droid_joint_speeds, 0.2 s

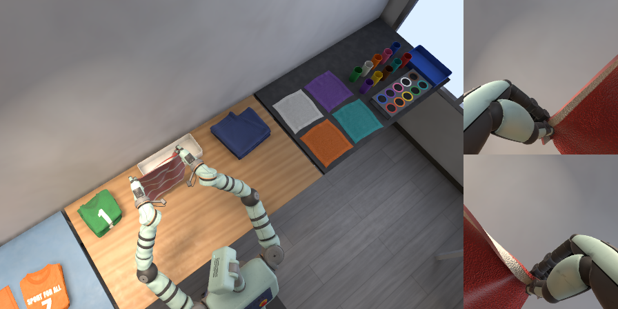R joints 130 43 -42 59 58 -73 55, 759 -100 1280, 76 9 -64, 63 8 77, 2, tips 11 29 105, 18 42 105, 4 45 108. L joints 129 46 -41 62 58 -76 57, 754 126 1282, 77 -6 -64, -63 5 -77, 0, tips 12 -34 104, 18 -40 105, 4 -41 105. Torso joints 81. Base. Camera 171 120 2662, 29 -28 -92, -60 -80 5

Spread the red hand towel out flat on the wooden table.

[0.00, 0.00, 0.00, 0.00, 0.00, 0.00, 0.00, 1.00, 0.000, 0.000, 0.000, 0.000, 0.000, 0.000, 0.000, 0.000, 0.000, 0.00, 0.00, 0.00, 0.00, 0.00, 0.00, 0.00, 1.00, 0.000, 0.000, 0.000, 0.000, 0.000, 0.000, 0.000, 0.000, 0.000, 0.000, 0.000, 0.000, 0.00]
